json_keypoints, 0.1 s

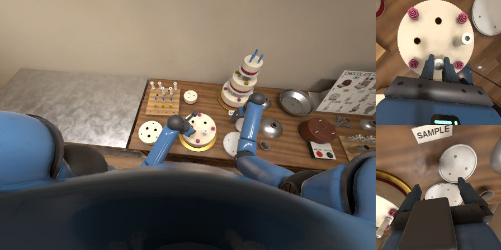R 515 -300 110, 0 0 -100, 0 -100 0, 94. L 394 12 145, 27 -34 -90, -79 -62 0, 23. Base. Camera 91 7 854, 42 5 -90, 11 -99 0
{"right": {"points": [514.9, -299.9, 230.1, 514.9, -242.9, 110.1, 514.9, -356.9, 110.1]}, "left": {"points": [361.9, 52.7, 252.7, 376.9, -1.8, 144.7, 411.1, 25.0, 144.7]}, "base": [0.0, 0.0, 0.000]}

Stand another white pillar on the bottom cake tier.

{"right": {"points": [515.0, -299.7, 230.2, 515.0, -242.7, 110.2, 515.0, -356.7, 110.2]}, "left": {"points": [361.1, 52.7, 251.5, 368.1, -8.1, 143.4, 418.9, 31.5, 143.6]}, "base": [0.0, 0.1, 0.000]}
